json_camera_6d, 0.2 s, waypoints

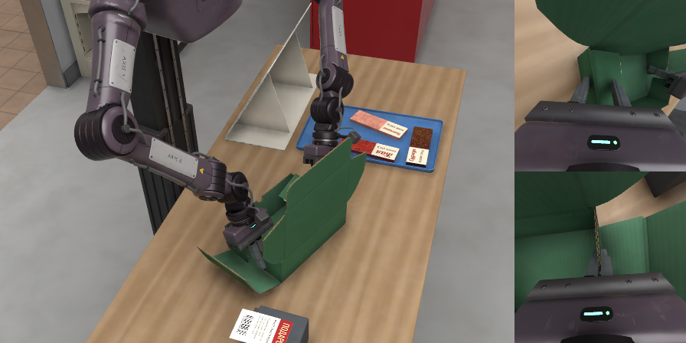R 13 216 1475, 35 86 36, -70 50 -52, 2. L 169 53 1573, -3 99 10, -77 4 -63, 41. Base. Camera 1168, -5 -75 -66
{"right": {"position": [0.013, 0.216, 1.475], "rotation": [0.626, 0.068, -0.777, -0.695, 0.500, -0.517], "gripper": 0.002}, "left": {"position": [0.169, 0.053, 1.573], "rotation": [0.635, 0.096, -0.766, -0.772, 0.039, -0.635], "gripper": 0.041}, "base": [0.000, 0.000, 0.000]}

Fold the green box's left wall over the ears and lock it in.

{"right": {"position": [0.012, 0.219, 1.480], "rotation": [0.638, 0.083, -0.765, -0.689, 0.505, -0.520], "gripper": 0.000}, "left": {"position": [0.171, 0.065, 1.578], "rotation": [0.633, 0.093, -0.768, -0.760, 0.265, -0.594], "gripper": 0.035}, "base": [0.000, 0.000, 0.000]}
